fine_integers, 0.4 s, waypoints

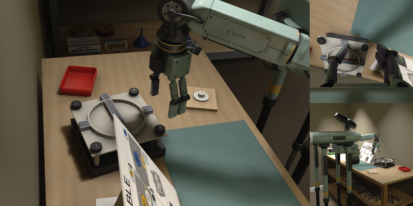R 650 153 169, 0 0 -100, -35 94 0, 80. Base. Camera 883 787 703, -24 -74 -63, -97 25 7
64961,15301,16934,5552,-30893,8,7978,0,0,0

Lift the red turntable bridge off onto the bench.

67426,14343,18306,10465,-29575,19,3865,-11,8,1
